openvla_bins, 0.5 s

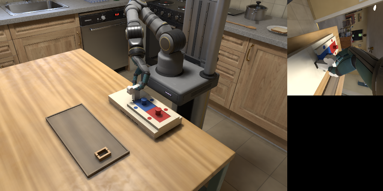R -27 -35 882, -38 91 18, 68 40 -61, 13, tips 13 27 104, 18 52 105, 3 52 105. Base. Camera 565, 2 -83 -56

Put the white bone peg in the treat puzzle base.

128 136 133 128 127 128 1 128 128 128 128 128 128 128 128 128 128 128 128
